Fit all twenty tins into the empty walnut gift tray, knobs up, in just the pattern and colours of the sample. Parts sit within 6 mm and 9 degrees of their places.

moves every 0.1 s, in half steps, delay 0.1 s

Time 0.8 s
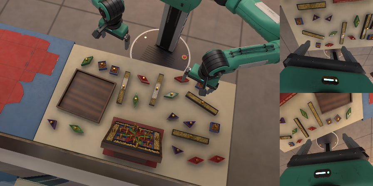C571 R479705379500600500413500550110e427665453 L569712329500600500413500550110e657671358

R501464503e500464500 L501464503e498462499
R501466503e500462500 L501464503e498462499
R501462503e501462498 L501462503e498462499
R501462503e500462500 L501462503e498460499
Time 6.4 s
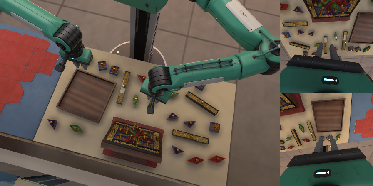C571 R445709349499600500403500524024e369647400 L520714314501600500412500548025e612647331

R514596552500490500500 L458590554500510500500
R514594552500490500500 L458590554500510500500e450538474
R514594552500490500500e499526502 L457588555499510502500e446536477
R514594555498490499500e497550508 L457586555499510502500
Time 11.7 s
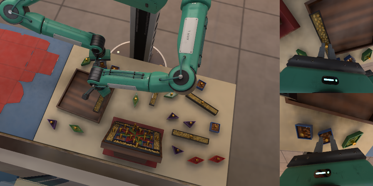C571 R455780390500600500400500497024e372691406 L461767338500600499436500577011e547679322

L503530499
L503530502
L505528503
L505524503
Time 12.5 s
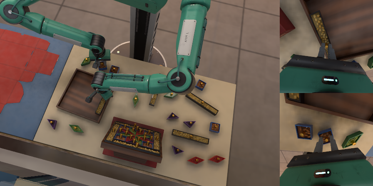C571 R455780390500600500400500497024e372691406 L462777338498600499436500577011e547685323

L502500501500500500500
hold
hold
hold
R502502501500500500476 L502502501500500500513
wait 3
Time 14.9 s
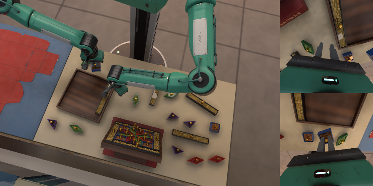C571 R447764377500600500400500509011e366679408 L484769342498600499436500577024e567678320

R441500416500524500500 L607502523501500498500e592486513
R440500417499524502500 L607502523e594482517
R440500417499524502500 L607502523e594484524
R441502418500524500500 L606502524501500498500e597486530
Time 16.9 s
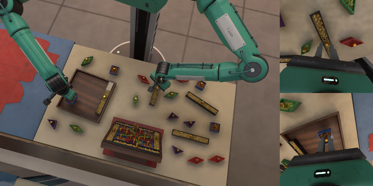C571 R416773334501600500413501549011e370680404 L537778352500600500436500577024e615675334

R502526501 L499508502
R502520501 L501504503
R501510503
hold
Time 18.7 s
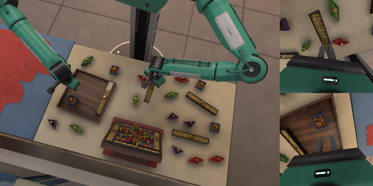C571 R420769350501600500412501548024e363677412 L525763352500600500435500576011e606670329

R525502607 L387500497e386514466
R527504609500498500500 L388500499e386508473
R527504609500496500500 L387498497e389512482
R525504607 L388500499499502502500e396516491
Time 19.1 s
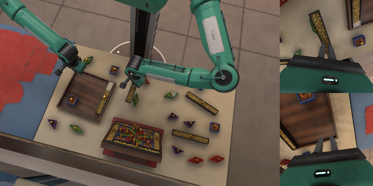C571 R425769370500600500412500547024e358678423 L503763351501600500436500577011e581674321

R525508600 L390500500e397512497
R519520580 L391500498e398508502
R514528555500498500500 L390500497501500503500e401510509
R509520527 L388502499e402512515
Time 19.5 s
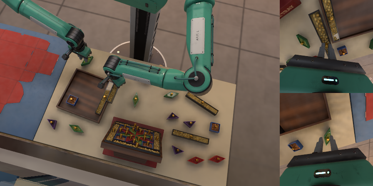C571 R431771394500600500411500546024e355681431 L476763351500600500437501577011e557677320

R503508509 L388500499499502502500e403512520
L391500498499502502500e404510526
R502500501 L390500497e405510531
L390500497e404508537
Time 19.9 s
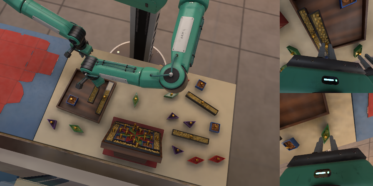C571 R432774397500600500411500545024e355682433 L454763350500600500437500578011e536679325

L391500498499502502500e404510544
L391500498e407508551
L397504497e409512558
L417512496e423512555
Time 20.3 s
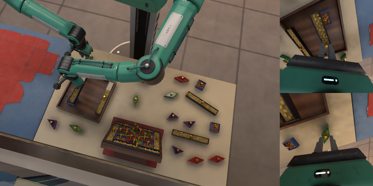C571 R431773397500600500411500545024e355682432 L426763349500600501438500578011e514682334

L442520498e443512546
L473514497
hold
L504500498
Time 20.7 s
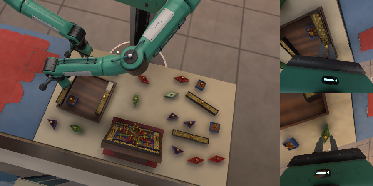C571 R431774397500600500411500545024e355682432 L412766349500600500438500578011e502684344

hold
R502504501 L502502501
R503512502 L503512499498500499500
R506520502 L504522498496500499500
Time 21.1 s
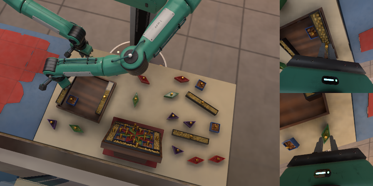C571 R431774397500600500411500545024e355682432 L412766349499600500438500578011e502684344

R506522499 L503522499
R504520501 L502516501
R503518502 L502516501
R502516501 L502518501
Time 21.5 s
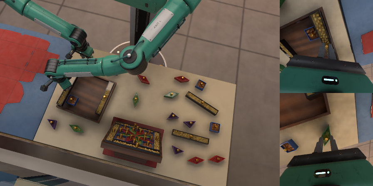C571 R432778397500600500411500545024e356685431 L412770348500600498438501578011e501687346

L500522500
L501524498
L501522498
L501518498500498500500
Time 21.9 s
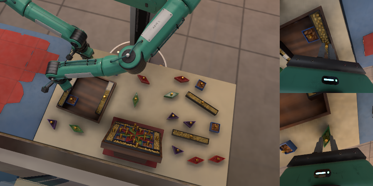C571 R432780397500600500411500545024e356686431 L412775348500600498438501578011e500689348

L501512498
R502502501
hold
hold
L502500501
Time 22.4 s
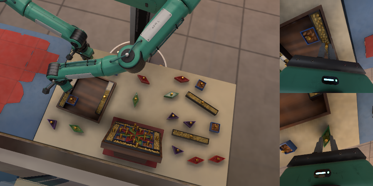C571 R432780397500600500411500545024e356686431 L411777348500600498437501578011e499691350

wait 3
R503500502502500501476 L502500501500500500513
hold
R503502499
hold
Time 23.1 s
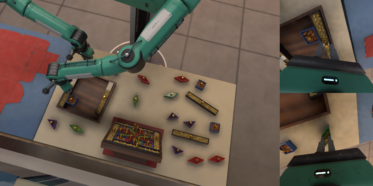C571 R432780397500600500411500545011e357686431 L411777348500600499437501578024e499691350

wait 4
L504500501
hold
hold
hold
R502492501 L507476500
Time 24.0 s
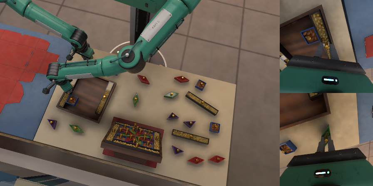C571 R432780397500600501411500545011e357686431 L412777348500600498437501578024e499691349

R502482501 L517454497
R503474499 L550458485
R503470499 L584474478e578476432
R502466497500498500500 L601488473502498501500e593480432
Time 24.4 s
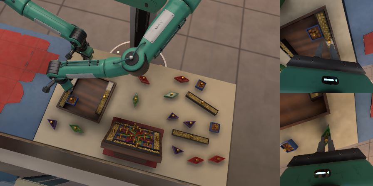C571 R432776397500600500411500545011e356684431 L416770347500600498437502578024e505687343

R503464492500494500500 L604496473e593486442
R504464483500490500500 L604502473500498500500e594490452
R505468477500488500500 L605504471e595490457
R505476474500484500500 L606502469501498498500e595492464
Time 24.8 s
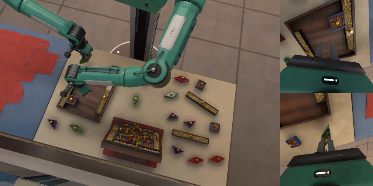C571 R432769395500600500409500542011e355680431 L435768341499600498436501577024e526684329

R505484474500484500500 L605502468501496498500e596488470
R504488472500484500500 L606502467e597486475
R504492472499484502500 L605502468e599486481
R504496472499484502500 L603502467501498498500e595482486
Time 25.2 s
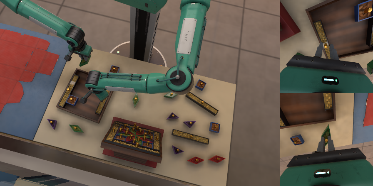C571 R433764389500600501405500530011e356677426 L461769333500600498435501576024e547681322

R503498473500484500500 L603502467
R504498472500484500500 L601500466500498500500
R506500473500484500500 L601502466500498500500
R503500473500484500500 L602502464e591482507
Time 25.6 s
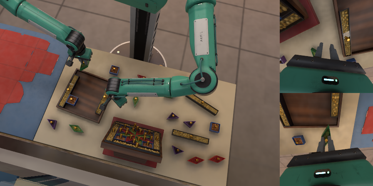C571 R433763382500600500402500518011e357675421 L483769326500600498434501575024e569678320

R503500473498482499500 L602502464501496498500e589478510
R503502473498484499500 L599500462e586482516
R503502473500484500500 L599502462e585482520
R503500473500484500500 L601502463500498500500e580484524
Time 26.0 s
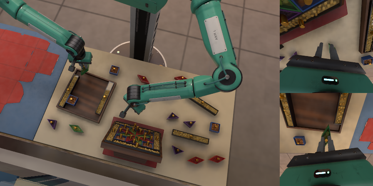C571 R434763376501600500400501506011e359674417 L505769317500600499432501574024e589674323

R503500473500484500500 L600502460e580484528
R503500473499484502500 L600500460500498500500e576482531
R503500473500484500500 L600500460500498500500e570482532
R503502473500484500500 L598500459500496500500e565484533
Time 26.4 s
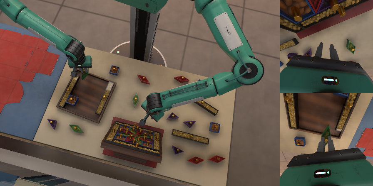C571 R434763370500600500400500493011e362673413 L527769308500600499432500573024e607670329

R503502473498482499500 L598500457e556488532
R503502473498482499500 L597502458501498498500e550488530
R500502474500484500500 L597502458e543488529
R502502475500484500500 L595500457500498500500
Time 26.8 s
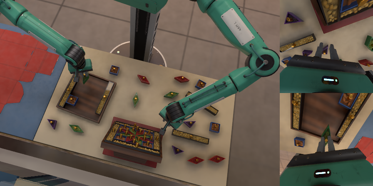C571 R435764363501600500402501480011e364672409 L548769298500600500430500571024e620667336

R503504473500484500500 L596500456
R503506473500484500500 L595504457500498500500
R502508475499486502500 L588508460
R500510481497488501500 L567516467500498500500
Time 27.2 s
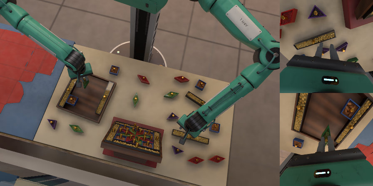C571 R435764358501600501405501470011e366672405 L567769290500600500429500571024e629666343

R500512488498492499500 L546524478
R501510496500496500500 L523518491e497500498
L506506499
L500500500
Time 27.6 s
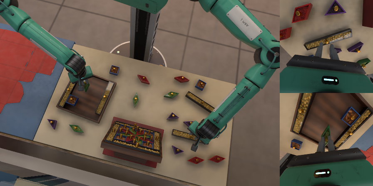C571 R436766354500600500407501462011e368673403 L580773283499600500429499570024e630667344

hold
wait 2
R498500503 L498500503
L495500504
hold
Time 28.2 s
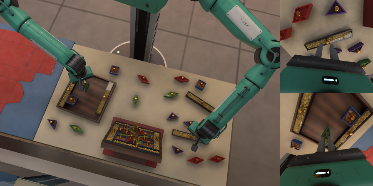C571 R436766354500600500407500462011e368673403 L580773283500600500429500570024e630667344

hold
hold
R499514504500498500500 L499512502
R498526506500496500500 L497522501
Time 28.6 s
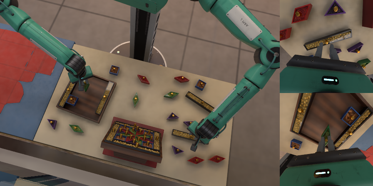C571 R436766354500600500407500462011e368673403 L580773283500600500429500570024e629667344

R498532506 L497524501
R499530504 L499520502498498499500
R501530503 L499518502
R501530503 L499514502500500500500
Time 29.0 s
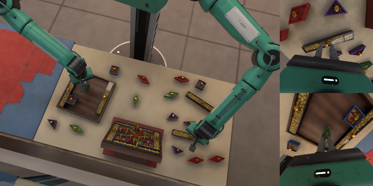C571 R436772355500600501408500460011e369676403 L580778283500600500428500570024e628669342

R499526502 L499508502
R499520502
hold
hold
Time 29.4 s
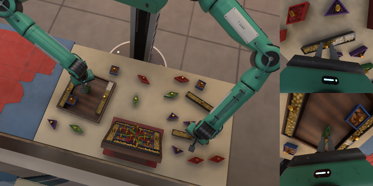C571 R436778355500600501408500460011e370679402 L580780283500600500428500570024e627670342

hold
hold
R499502502500500500513 L501500503500500500476
hold
hold
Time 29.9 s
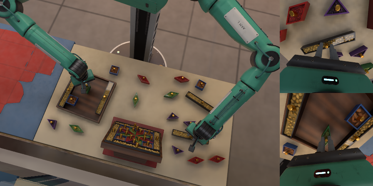C571 R435778355500600501408500460017e370679402 L580780283500600500428500570014e627670342

L499500502
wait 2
R501494503 L499474502
R501486503 L496446507
R499482502 L482428524
